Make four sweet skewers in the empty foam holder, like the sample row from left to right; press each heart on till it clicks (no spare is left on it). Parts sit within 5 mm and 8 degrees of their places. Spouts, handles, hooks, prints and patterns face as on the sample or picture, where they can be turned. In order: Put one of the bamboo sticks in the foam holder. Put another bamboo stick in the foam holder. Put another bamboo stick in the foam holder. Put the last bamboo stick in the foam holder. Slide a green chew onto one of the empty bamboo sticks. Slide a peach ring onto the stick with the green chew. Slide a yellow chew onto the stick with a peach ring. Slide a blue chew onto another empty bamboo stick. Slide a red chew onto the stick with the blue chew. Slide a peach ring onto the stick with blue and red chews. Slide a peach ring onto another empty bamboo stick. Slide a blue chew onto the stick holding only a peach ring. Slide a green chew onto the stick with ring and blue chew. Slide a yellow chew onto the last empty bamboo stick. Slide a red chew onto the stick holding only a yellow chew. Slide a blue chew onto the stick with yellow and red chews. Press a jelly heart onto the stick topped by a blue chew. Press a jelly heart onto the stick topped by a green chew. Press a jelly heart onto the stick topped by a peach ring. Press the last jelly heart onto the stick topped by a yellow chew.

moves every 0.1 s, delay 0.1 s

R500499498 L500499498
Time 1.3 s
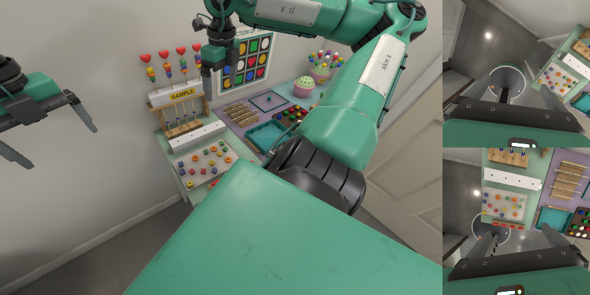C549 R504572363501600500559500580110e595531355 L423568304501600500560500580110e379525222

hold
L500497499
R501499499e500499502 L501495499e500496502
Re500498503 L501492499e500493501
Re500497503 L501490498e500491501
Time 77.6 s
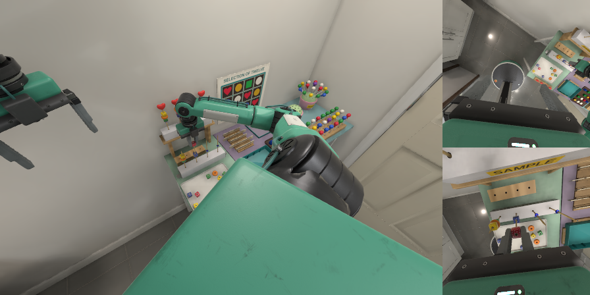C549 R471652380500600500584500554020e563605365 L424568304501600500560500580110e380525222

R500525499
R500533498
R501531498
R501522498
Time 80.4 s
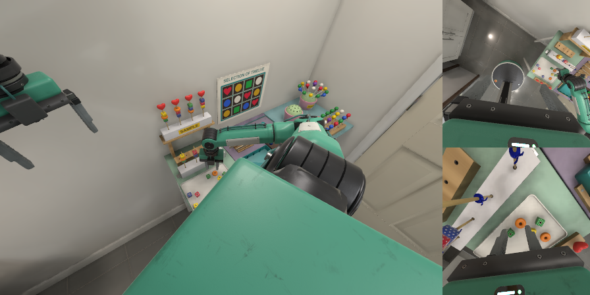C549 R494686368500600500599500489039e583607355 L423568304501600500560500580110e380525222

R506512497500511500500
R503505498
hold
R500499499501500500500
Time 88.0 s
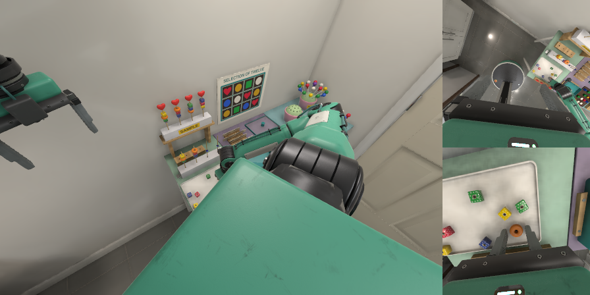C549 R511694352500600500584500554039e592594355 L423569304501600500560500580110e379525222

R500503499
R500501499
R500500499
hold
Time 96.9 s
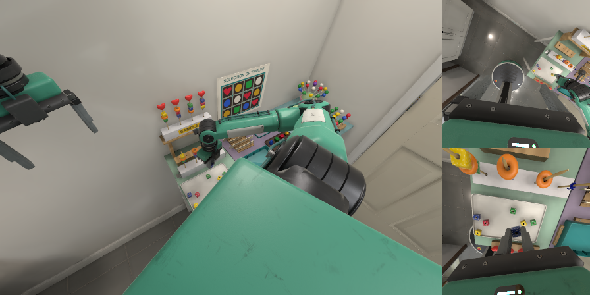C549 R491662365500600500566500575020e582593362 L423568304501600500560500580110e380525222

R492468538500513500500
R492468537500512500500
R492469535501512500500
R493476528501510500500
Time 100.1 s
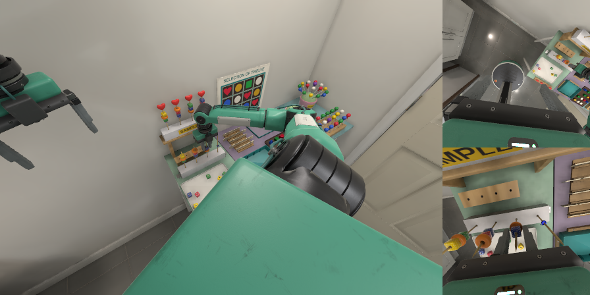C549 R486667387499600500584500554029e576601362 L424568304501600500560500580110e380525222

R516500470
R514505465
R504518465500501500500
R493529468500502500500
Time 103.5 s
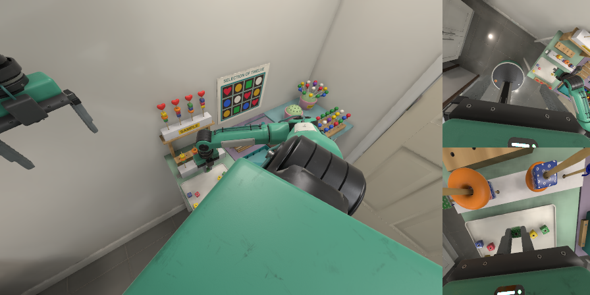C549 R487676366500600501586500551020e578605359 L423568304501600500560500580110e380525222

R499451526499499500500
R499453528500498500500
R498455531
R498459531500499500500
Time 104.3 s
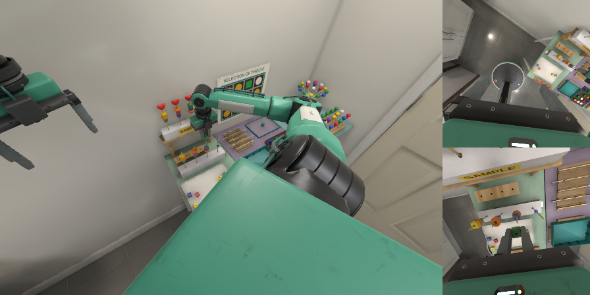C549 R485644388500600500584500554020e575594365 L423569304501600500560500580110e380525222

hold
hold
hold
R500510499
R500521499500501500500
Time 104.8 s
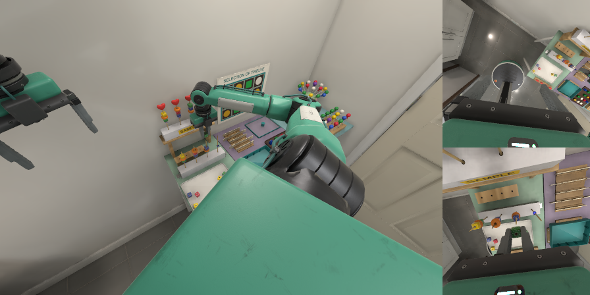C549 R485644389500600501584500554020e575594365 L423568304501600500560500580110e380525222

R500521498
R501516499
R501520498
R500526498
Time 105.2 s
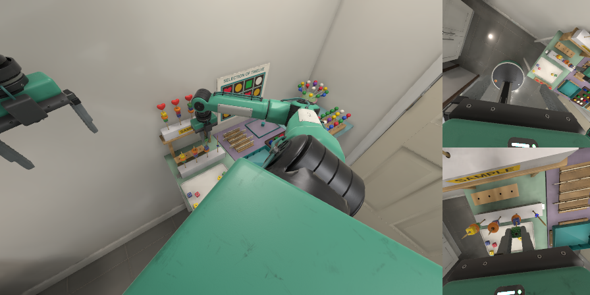C549 R485653389500600500584500554020e575597364 L424568304501600500560500580110e380525222

R500528498
R501525499
R501516499
hold
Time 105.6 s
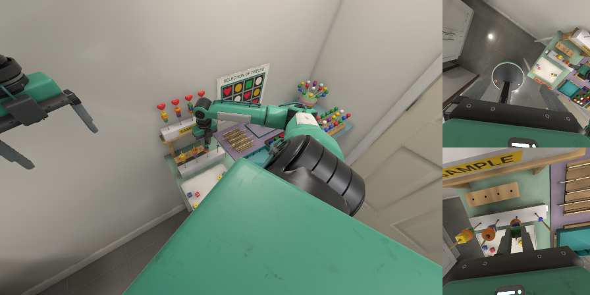C549 R485663389500600500584500554020e574601363 L423569304501600500560500580110e380525222

hold
R500501498500500500509
hold
hold
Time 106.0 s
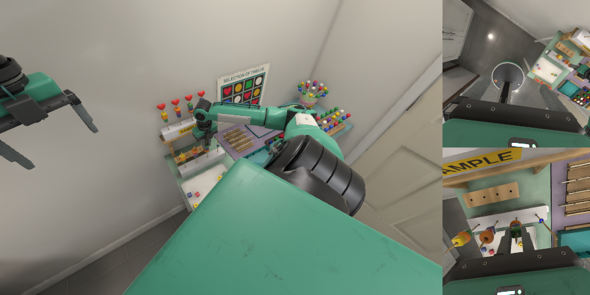C549 R485664389500600500584500554029e574601362 L423569304501600500560500580110e380525222

hold
R502498496
R509497486e507491501
R516497476
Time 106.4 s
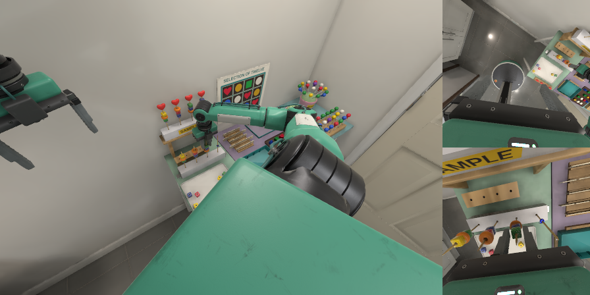C549 R485664388500600500584500554029e576600362 L424568304501600500560500580110e380525222

R519499471500501500500
R517502472500504500500
R513507477500511500500
R509511483500516500500
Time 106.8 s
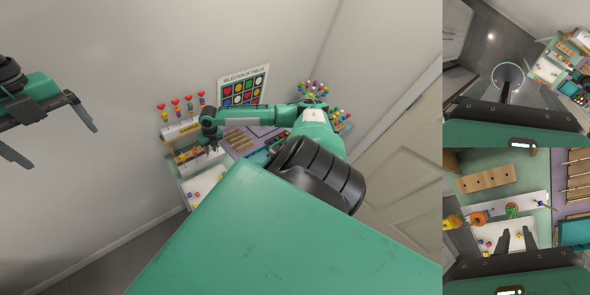C549 R492664377500600501587500550029e583593361 L423568304501600500560500580110e379525222

R508513486500518500500
R507514486499519500500
R507514487500520500500
R507514487500519500500
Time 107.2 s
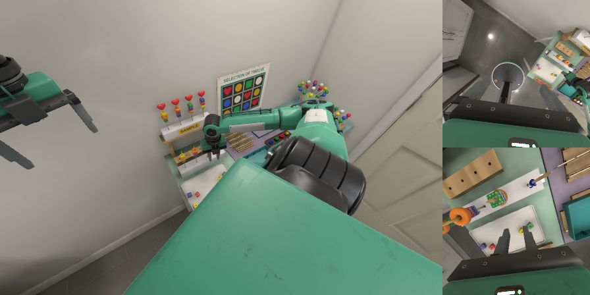C549 R496671371500600500597500525029e586595359 L423568304501600500560500580110e380525222

R507514486500519500500
R507515486500519500500
R507515486500519500500
R507515487500519500500
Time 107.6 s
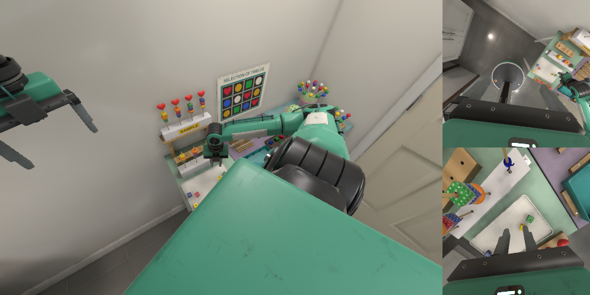C549 R499677366500600500600500497029e588597357 L423568304501600500560500580110e380525222

R506515488500519500500
R506516489500519500500
R505516491500518500500
R504515492500516500500
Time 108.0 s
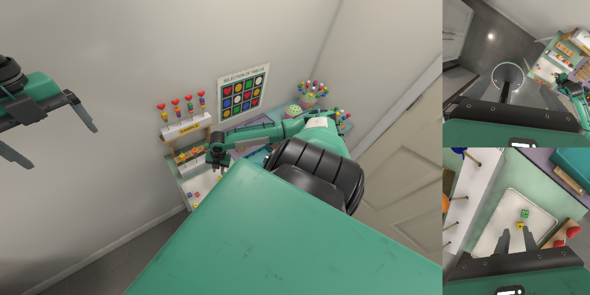C549 R501684361500600500595500469029e589602354 L423568304501600500560500580110e380525222

R502509495500510500500
hold
hold
hold
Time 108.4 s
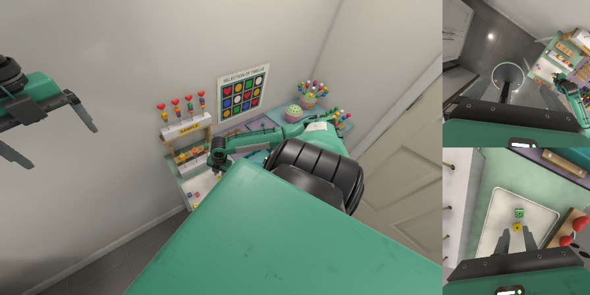C549 R502688360500600500591500458029e590604352 L423568304501600500560500580110e380525222

R501506499501498500500
R502514498501496500500
R502514498
R501510498
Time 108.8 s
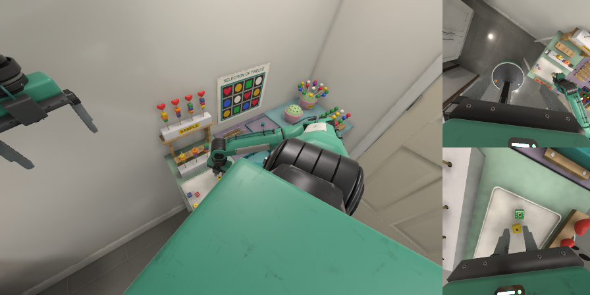C549 R502692360500600500592500461029e589606351 L423568304501600500560500580110e380525222

R500506498
R500504499
hold
hold
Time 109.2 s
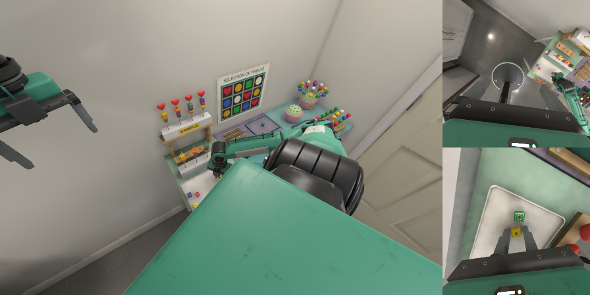C549 R502695360500600500592500461029e589607351 L423568304501600500560500580110e380525222

R500499499500500500489
hold
hold
hold
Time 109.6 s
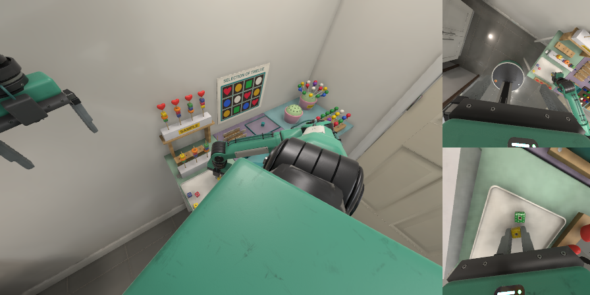C549 R502695360500600500592500461020e589607351 L423568304501600500560500580110e380525222

R501497499
R501485499
R500473500501499500500
R499465503501495500500
R499464508500491500500
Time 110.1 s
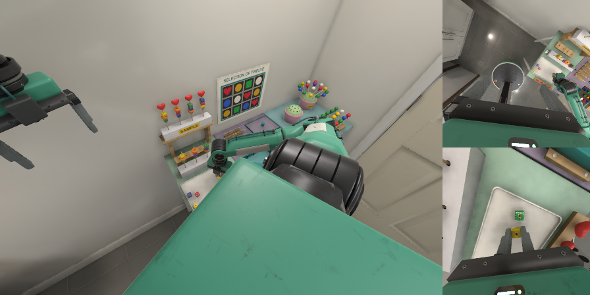C549 R502688360500600501593500462020e590601353 L423568304501600500560500580110e379525222

R499467516500486500500
R498471520500483500500
R498472523500482500500
R498473524500482500500
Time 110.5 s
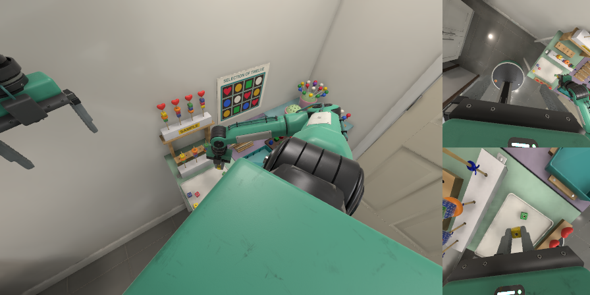C549 R501674367500600501598500482020e590592358 L423568304501600500560500580110e380525222

R498473524500482500500
R498474523500482500500
R499474524500482500500
R498474524500482500500
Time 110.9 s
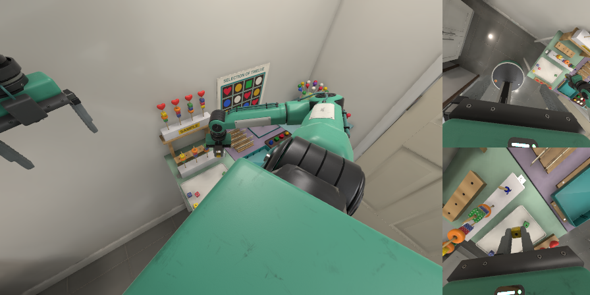C549 R500663378499600501600501509020e589585361 L423568304501600500560500580110e379525222

R498473524500482500500
R498473523500482500500
R498474523500482500500
R499475523501482500500
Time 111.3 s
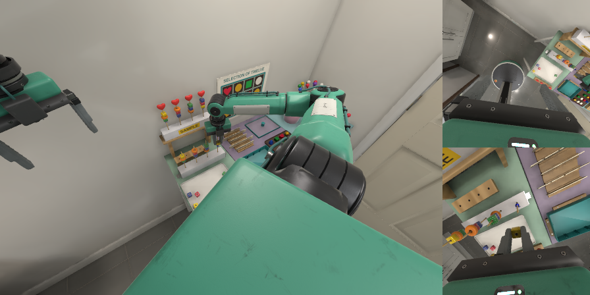C549 R500653389499600500594501535020e588582362 L423568304501600500560500580110e380525222

R499478520501484500500
R499481516500488500500
R499489508500493500500
R500496502
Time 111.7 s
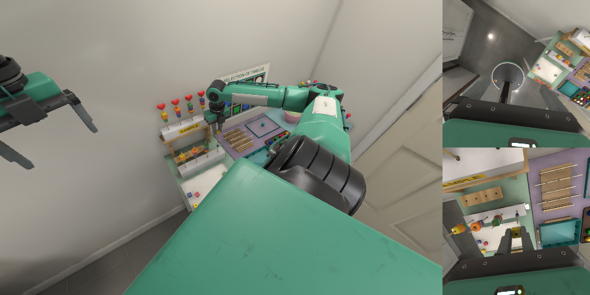C549 R499644397499600500584501554020e586582363 L423568304501600500560500580110e379525222

R501499499
hold
R500500499
R501510499500501499500
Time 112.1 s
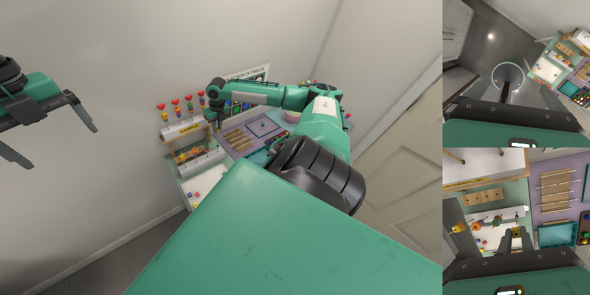C549 R499644398499600500584501555020e586582363 L423568304501600500560500580110e379525222

R502519499
R502519498
R501515498
R500517498501500500500
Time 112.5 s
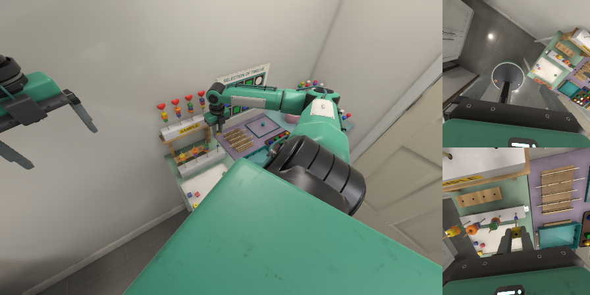C549 R499651398500600500584500554020e585586363 L423568304501600500560500580110e380525222

R500524498
R501534499
R501540499
R501535499
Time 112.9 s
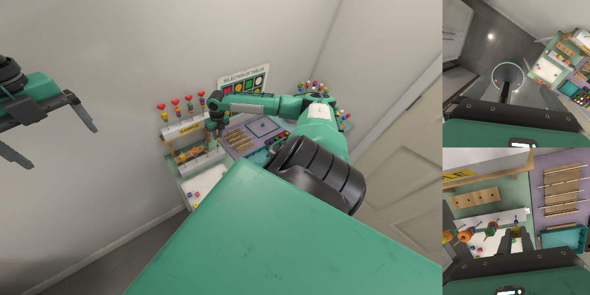C549 R499662398500600501584500554020e583592362 L423568304501600500560500580110e380525223

R501526498
R501514498
hold
hold
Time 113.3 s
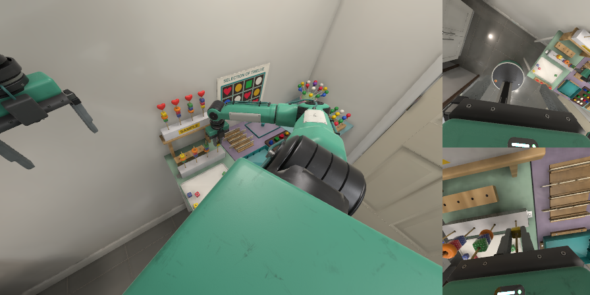C549 R499670398500600501584500554020e582595361 L423568304501600500560500580110e380525222

hold
R501501498500500500509
hold
hold
hold
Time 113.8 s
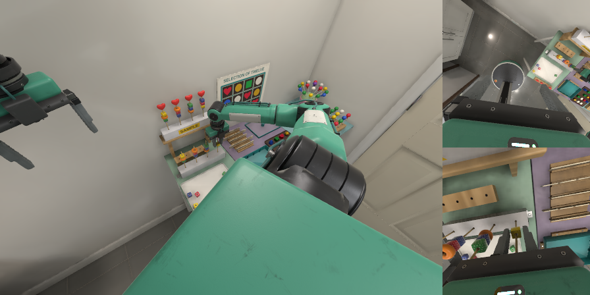C549 R499671398500600500584500554029e583595361 L423568304501600500560500580110e380525222

R502498496
R509497486
R515497473500500500497
R511499460500499500500
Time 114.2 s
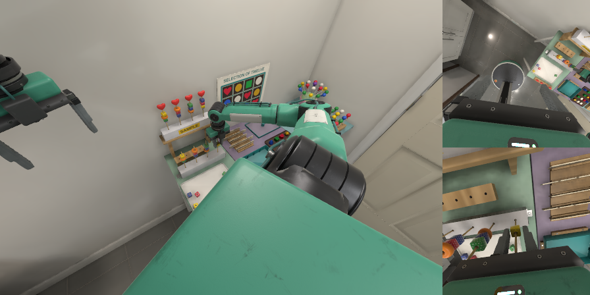C549 R502671394500600501584500554028e587591360 L423568304501600500560500580110e380525222

R500502452500498500500
R485507450500497500500
R474510451500496500500
R469511452499496500500
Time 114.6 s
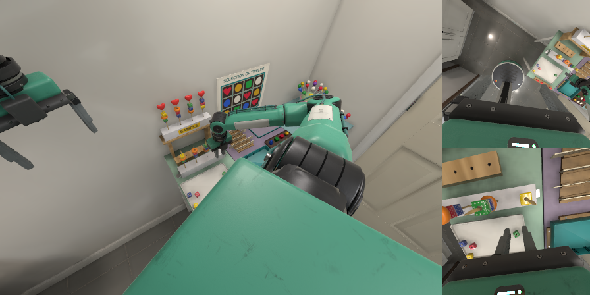C549 R499673375500600501582499557026e586595359 L423568304501600500560500580110e379525222

R468511452499495500500
R468511451500495500500
R469512450500496500500
R470513452500496500500
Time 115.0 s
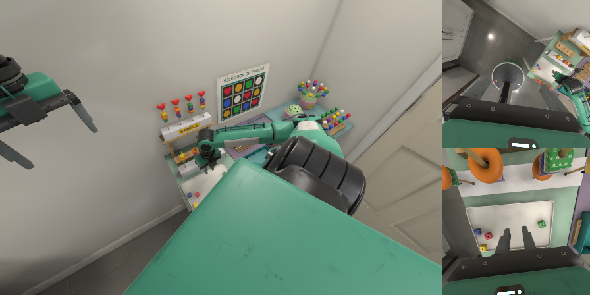C549 R486678355500600500578500562026e576613355 L423568304501600500560500580110e380525222

R471514455500496500500
R479518465500496500500
R488519479500497500500
R496513490
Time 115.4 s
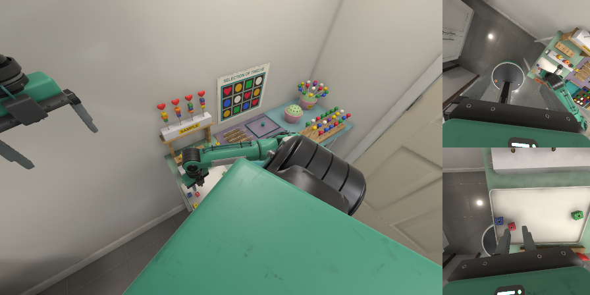C549 R476685339500600501575499567026e567625350 L424568304501600500560500580110e380525223

hold
hold
hold
R501507499500499501500
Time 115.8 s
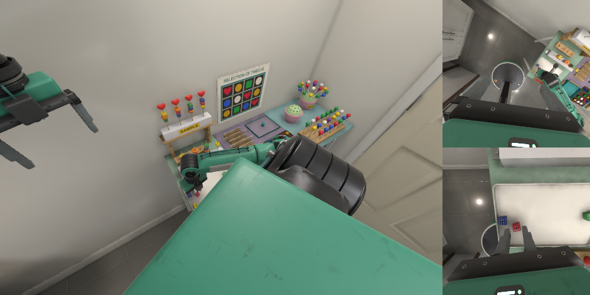C549 R475688337500600500574499567026e566626349 L424568304501600500560500580110e380525222

R501514499
R502515499500499500500
R501510499
R500506499
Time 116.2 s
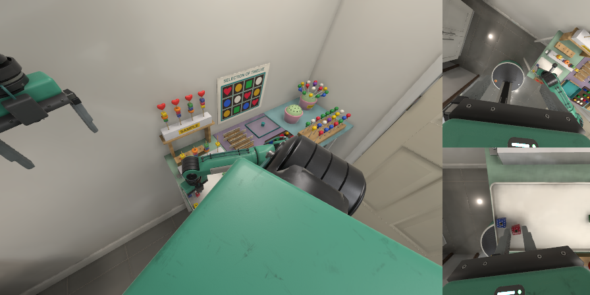C549 R475693337500600500573500568026e567627348 L424568304501600500560500580110e380525222

R500504499
hold
hold
R500499499500500500492
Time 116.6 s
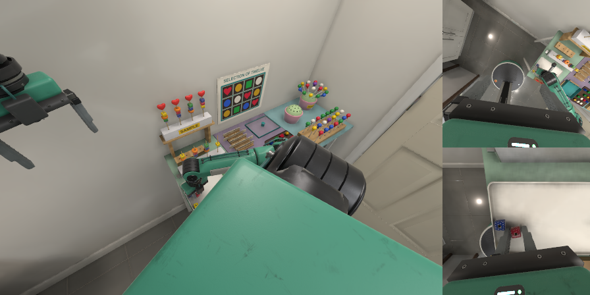C549 R475695337500600500573500568026e567627347 L424568304501600500560500580110e380525222

hold
hold
hold
R500497498
R500484499
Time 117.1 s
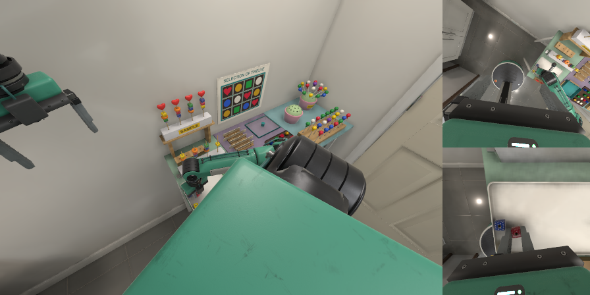C549 R475695338500600500573500568020e567627347 L424568304501600500560500580110e380525222

R501470502
R506463514501501500500e506480516
R512463527500502500500
R516465537500503500500
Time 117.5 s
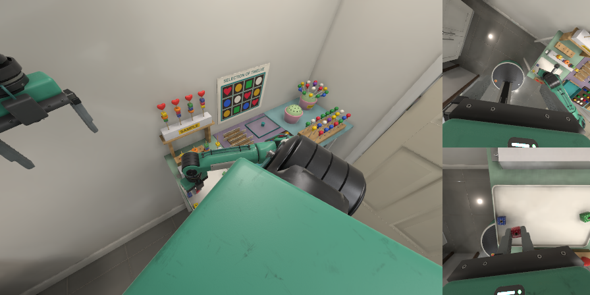C549 R477683342500600501574500567020e570619353 L424568304501600500560500580110e380525223

R518467542500504500500
R518468544500504500500
R518469545500504500500
R518469545500504500500
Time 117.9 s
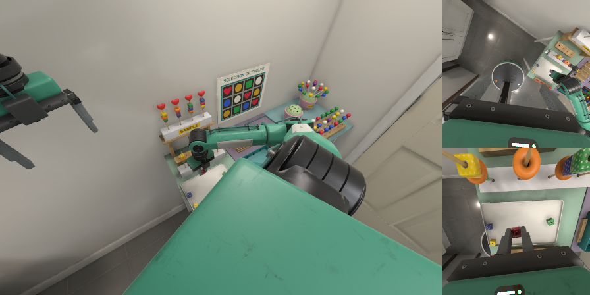C549 R484669360500600500577500563020e578605359 L424568304501600500560500580110e380525222

R519469544500504500500
R519468544501504500500
R519468545501504500500
R518469544500504500500
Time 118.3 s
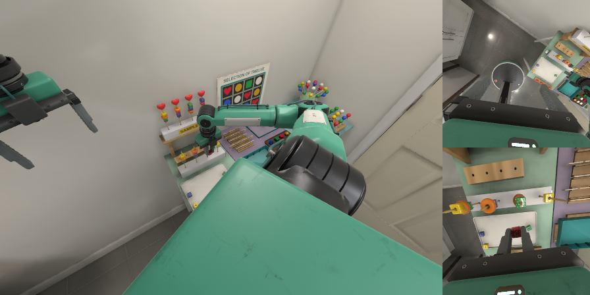C549 R492656379500600500581500559020e584591362 L423568304501600500560500580110e380525222

R517470542500503500500
R515475534500503500500
R511482524
R506490511
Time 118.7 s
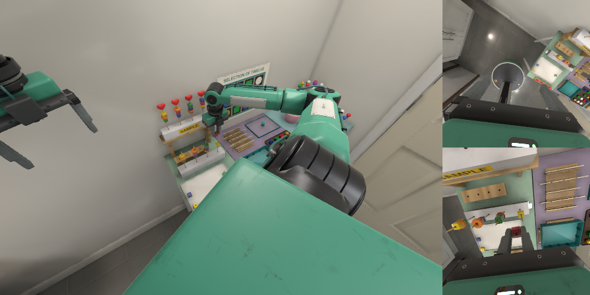C549 R498645396499600500584501555020e586583363 L423568304501600500560500580110e380525222

hold
R501499499
hold
hold
hold
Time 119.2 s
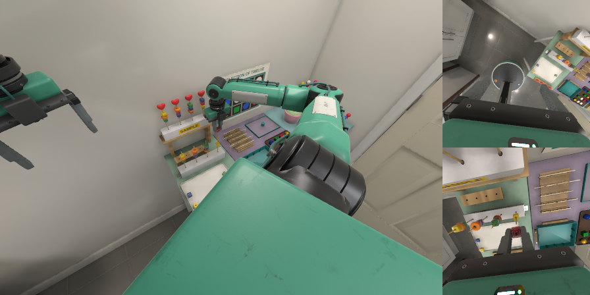C549 R499644398500600500584500555020e586582363 L423568304501600500560500580110e380525222

R500509498501501500500
R500518498
R500519498
R500515499
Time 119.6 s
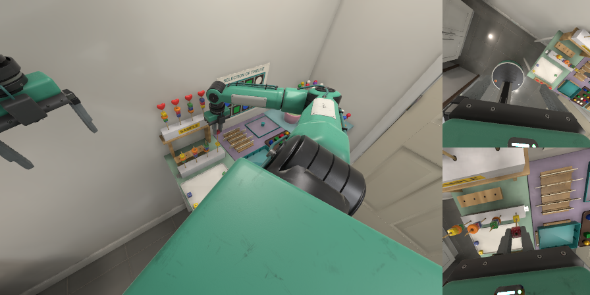C549 R499650398500600501584500554020e586585363 L423568304501600500560500580110e380525222

R500514498
R500517498
R500526498500500499500
R500533498
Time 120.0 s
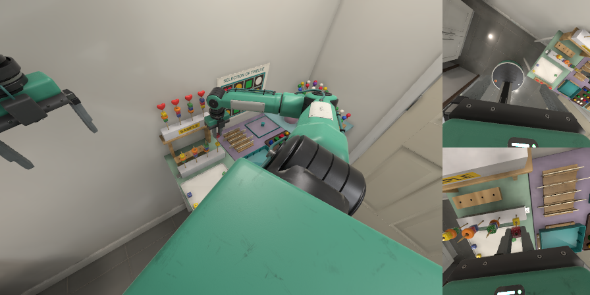C549 R499657398500600501584500554020e584589363 L423568304501600500560500580110e379525223

R500530498
R501522499
R501512498
R501505498
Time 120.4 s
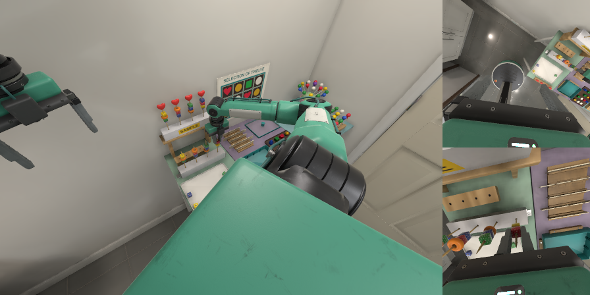C549 R499666398500600501584500554020e583594361 L423568304501600500560500580110e380525222

hold
hold
R501502498500500500509
hold
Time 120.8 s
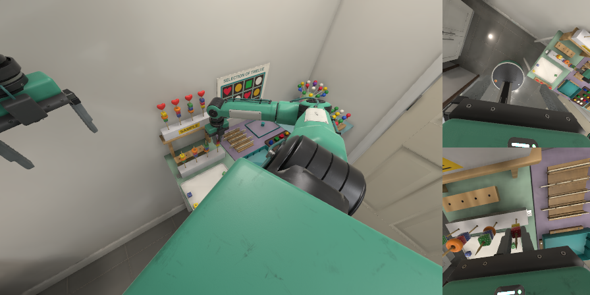C549 R499666398500600501584499554028e583594362 L423568304501600500560500580110e380525222

hold
R500498499
R501497497
R508497487
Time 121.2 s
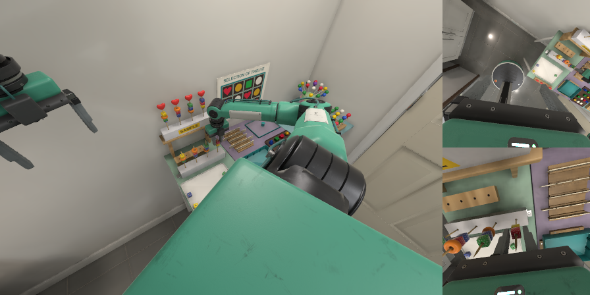C549 R499667397500600501584499554029e583594361 L423568304501600500560500580110e380525222

R514497475
R511499464500502500500
R502502457500503500500
R486507455500504500500
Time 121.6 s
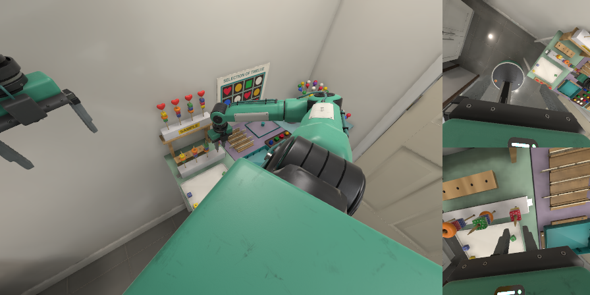C549 R502667384500600501585499552029e589587360 L423568304501600500560500580110e379525222

R473511457499506500500
R466513458499507500500
R466513458500507500500
R466513457500507500500
